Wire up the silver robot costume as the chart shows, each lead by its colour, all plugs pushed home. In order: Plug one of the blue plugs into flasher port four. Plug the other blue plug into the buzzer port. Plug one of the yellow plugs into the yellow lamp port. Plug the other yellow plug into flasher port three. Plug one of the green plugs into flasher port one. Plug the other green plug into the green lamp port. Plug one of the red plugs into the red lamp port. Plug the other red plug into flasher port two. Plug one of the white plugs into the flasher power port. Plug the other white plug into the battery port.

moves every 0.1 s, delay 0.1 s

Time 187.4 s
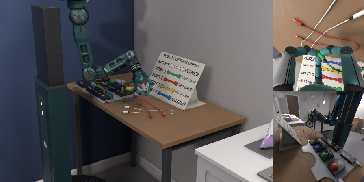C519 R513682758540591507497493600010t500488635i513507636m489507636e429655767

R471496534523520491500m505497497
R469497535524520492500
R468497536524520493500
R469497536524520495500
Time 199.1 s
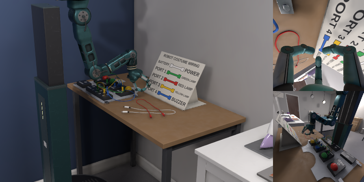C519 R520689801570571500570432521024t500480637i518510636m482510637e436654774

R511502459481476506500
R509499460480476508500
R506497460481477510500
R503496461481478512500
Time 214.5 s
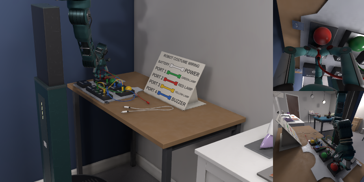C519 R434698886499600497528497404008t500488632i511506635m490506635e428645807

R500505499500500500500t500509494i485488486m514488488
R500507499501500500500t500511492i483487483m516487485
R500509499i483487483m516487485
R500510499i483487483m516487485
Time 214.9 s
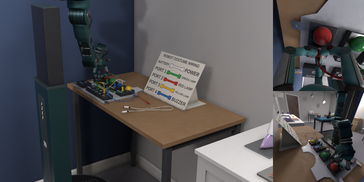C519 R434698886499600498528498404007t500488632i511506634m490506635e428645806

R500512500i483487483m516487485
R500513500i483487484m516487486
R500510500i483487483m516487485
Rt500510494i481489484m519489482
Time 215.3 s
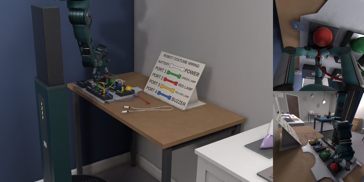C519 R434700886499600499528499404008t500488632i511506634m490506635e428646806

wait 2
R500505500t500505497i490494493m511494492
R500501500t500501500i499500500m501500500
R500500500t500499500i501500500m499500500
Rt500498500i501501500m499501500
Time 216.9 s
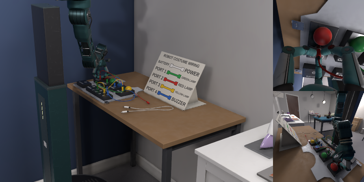C519 R434698886499600498528498404015t500485632i514508635m486508635e428646806

R501466500499498500500t500496503
R508463500498491498500t500497503
R515467500497483496500i501501501
R523478500496476495500t500499501
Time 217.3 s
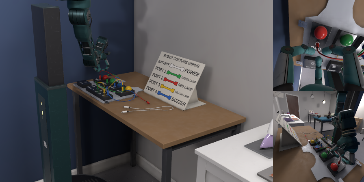C519 R437683886503600496540496409022t500480636i517510636m483510636e430643810

R528488500495473494500
R531495499495472494500
R532499498495471495500
R533503497496471495500
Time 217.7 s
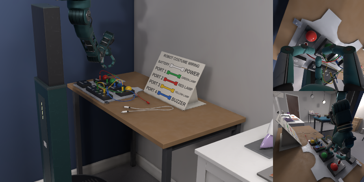C519 R450680886513599493572485433023t500480636i517510636m483510636e436637817

R533505497496471495500
R534505497496471494500
R534504497496471495500
R533504496496471495500
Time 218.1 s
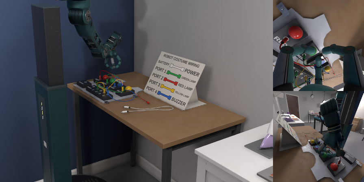C519 R462681885522597495591477464023t500480636i517510636m483510636e441633820

R533504496496471495500
R534504497496471495500
R534504498496471495500
R535505497496471495500
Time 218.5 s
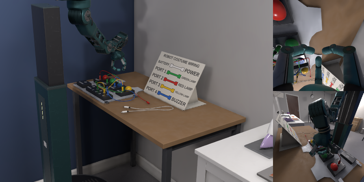C519 R479683883531595502594469511023t500480636i517510636m483510636e449625825

R534505496496471496500
R533504495496471496500
R531502493496471497500
R528501492497473497500
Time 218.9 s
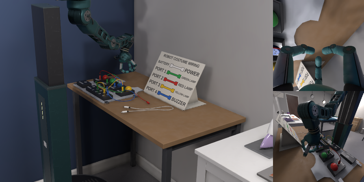C519 R493685881533594510580466550023t500480636i517510636m483510636e455619827

R524500492497476498500
R516500494498484498500
R508499498499492499500
hold
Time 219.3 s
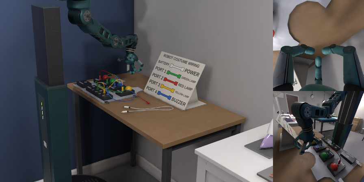C519 R500685879532593515564466569023t500480636i517510636m483510636e458617827

hold
R500500500
hold
B499500500
B490500500
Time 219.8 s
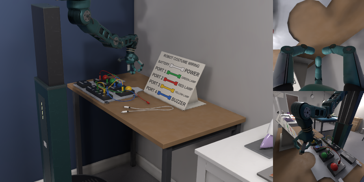C519 R500685879532593515564467570023t500480636i517510636m483510636e458617827

B475500500
B460500500
R495496497500500499500 B452500500
B453500500
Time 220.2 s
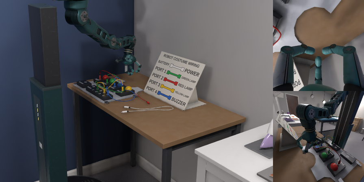C519 R494686875532594515564467570023t500480636i517510636m483510636e451617822

B463500501
B479500500
hold
hold
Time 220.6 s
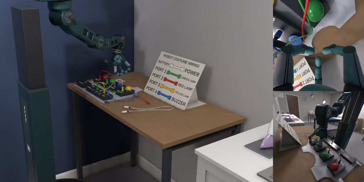C519 R477684865533593516563466570023t500480636i517510636m483510636e437617814

hold
hold
hold
hold
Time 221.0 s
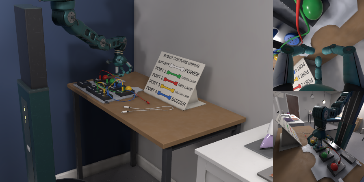C519 R480686866532593515564467570023t500480636i517510636m483510636e438617814

hold
hold
R512500496500495498500
R523497488500488495500
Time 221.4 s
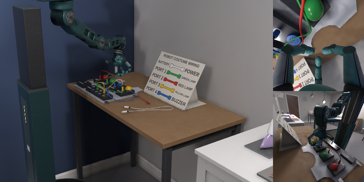C519 R480685866533593515563467570023t500480636i517510636m483510636e438617813

R533499474500481493500
R538502461498476491500
R536505450494474492500
R531504446490474494500
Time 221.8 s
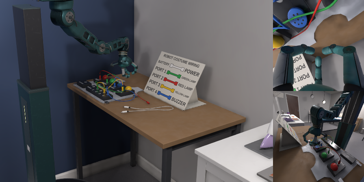C519 R492685857536590523541462583023t500480636i517510636m483510636e439625805

R527502444485476497500
R524499443482477499500
R522496443479479502500
R521495444478480504500
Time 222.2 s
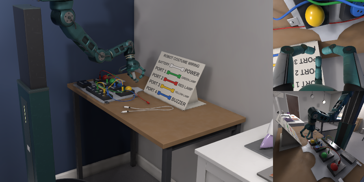C519 R504686833532593519506478597023t500480636i517510636m483510636e440634793

R519495445477481506500
R517498446477481507500
R515500450478482507500
R512502456480484507500
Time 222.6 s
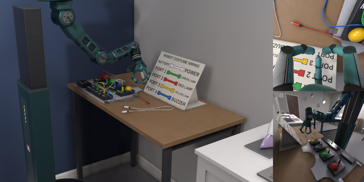C519 R512684809522597496478509597023t500480636i517510636m483510636e444635788

R508504465484488506500
R505506473488491505500
R503506482492494503500
R502506488495496502500
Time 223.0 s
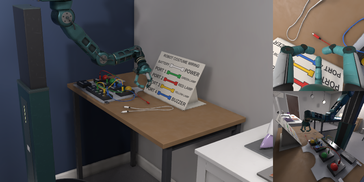C519 R516686791515596475457529586023t500480636i517510636m483510636e445636784

hold
R500501498499499500500
hold
R500500500
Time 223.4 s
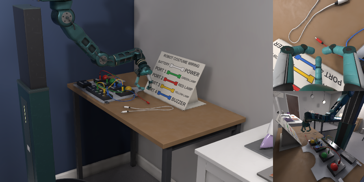C519 R516687789515595473455531584023t500480636i517510636m483510636e445636783

hold
hold
R501509497500499500500
R503519494
R504531491500498500500
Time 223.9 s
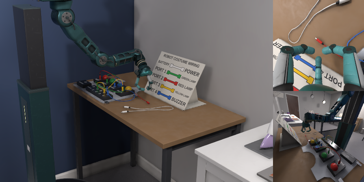C519 R517690788515595473454531583023t500480636i517510636m483510636e445636783

R506537489501496500500
R505536489
R505529491500498500500
R503519495
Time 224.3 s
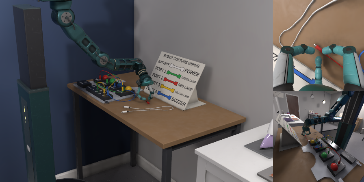C519 R519704784515595474451531581023t500480636i517510636m483510636e446636781

R501511497
R501504499
Rm499501500
hold
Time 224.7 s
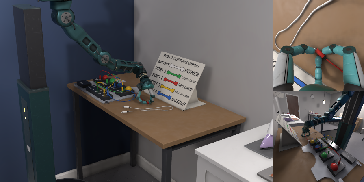C519 R520708783516595473450531581023t500480636i517510636m483510636e449634782

Rm499501501
Ri501501501
R500501501
R500501502
Rm498501501
R500501502
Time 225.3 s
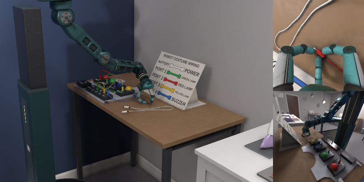C519 R520708783516595473450531581023t500480636i517510636m483510636e449634782

hold
Ri502501501m498501501
Rt500503500i499499501m501499501
Rt500505501i496498501m503498501
Rt500505500
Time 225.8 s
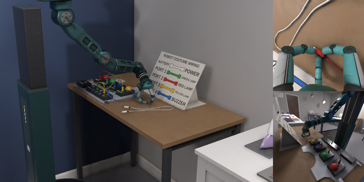C519 R520708783516595473450531581022t500481636i517510636m483510636e449634782

R499502500t500499500i495497500m504498500
Ri500500499m505497500
Rm505497500
Ri499499499m500500499
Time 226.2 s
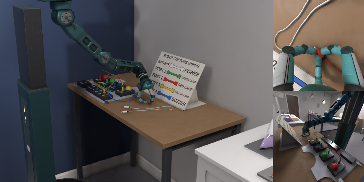C519 R520708783516595473450531581016t500482636i514508637m488507637e449634782

Rt500502499i495497498m502499498
Rt500504498i494496497m503498497
Ri495497498
hold
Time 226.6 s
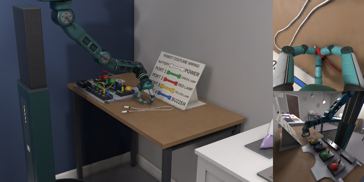C519 R520708783516595473450531581014t500482636i513508636m489507636e449634782

hold
R500497502505504498500i495497497
R500492504510509496500
R499484505515515495500
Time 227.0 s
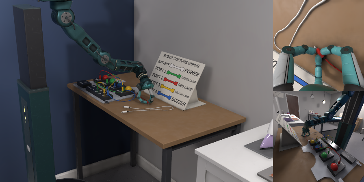C519 R520707784517596479456527586014t500482636i513508636m489506636e447636780

R498479506520519494500t500502499i496498498m502499499
R498477507522520493500
R497477507522520493500t500503498i495497497m503498498
R496477506523520493500
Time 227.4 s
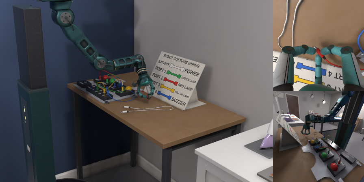C519 R519698788524597503484501599014t500482636i513508636m489507636e443641774

R496477506523520493500i494497497
R496477505523520493500
R495477505522520493500
R493478506522521494500i494497496
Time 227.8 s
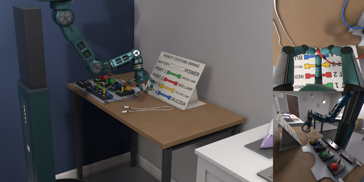C519 R518689791537590523508472596014t500482636i513508636m489506636e439644770

R491479508522521494500
R489481510522521495500
R485483513522521495500
R480485516522522496500
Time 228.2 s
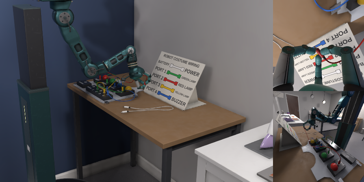C519 R514680795553577536532443576014t500482636i513508636m489506636e432648766

R474488519521523498500
R468491522521523500500
R462494524520523501500
R457496524519524504500
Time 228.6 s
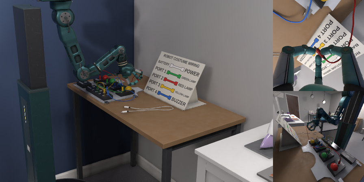C519 R500674805569563536552423536014t500482636i513508636m489506636e417653762

R455497524519524506500
R453498525518524509500
R453499527516524512500
R452498530515524514500
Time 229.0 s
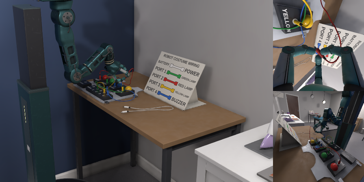C519 R483673813573563527565424500014t500482636i513508636m489506636e409655760

R452497533513524515500
R451496536510524517500
R451495539508523519500
R450497540506523520500
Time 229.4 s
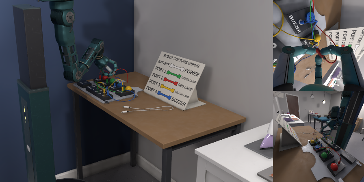C519 R459672829563577512574446460014t500482636i513508636m489506636e408654767

R449501540504522520500
R450506539502522521500
R452512537500522522500
R457521533499521522500
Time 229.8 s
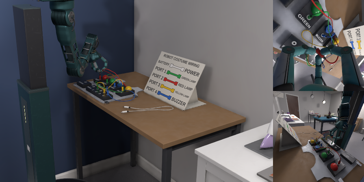C519 R440674843542591499571466438014t500482636i513508636m489506636e409652778

R463529528498520520500
R473530520498516516500
R482527513499512512500
R491520508500507508500
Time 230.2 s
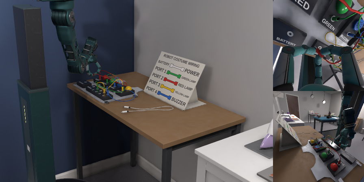C519 R424686852516598488559480422014t500482636i513508636m489506636e409649786

R495513504500504505500
R498507502i494497496m501498499
R499503501501501501500i495498497m501499500
R500501501i495498497m501499500
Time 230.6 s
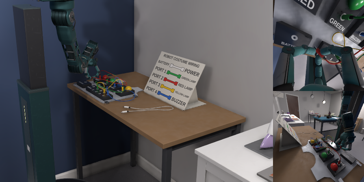C519 R422691854509599487556484419014t500482636i513507636m489507636e409648786

Rt500502499i495498497
Ri495498497m501498499
hold
hold
